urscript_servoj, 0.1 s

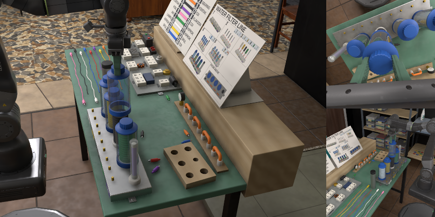R joints -5 11 76 0 93 -164, 461 -31 352, 0 -1 -100, 19 98 -1, 43. Torso joints 395. Base. Camera 330 -1165 957, 21 80 -56, 97 -23 2
servoj([-0.0883, 0.1945, 1.3270, -0.0054, 1.6199, -2.8622])
rq_move(156)
set_torso([0.395])
set_base([0.000, 0.000, 0.0000])

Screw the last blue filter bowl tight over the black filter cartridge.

servoj([-0.0891, 0.1942, 1.3465, -0.0053, 1.6005, -2.8613])
rq_move(179)
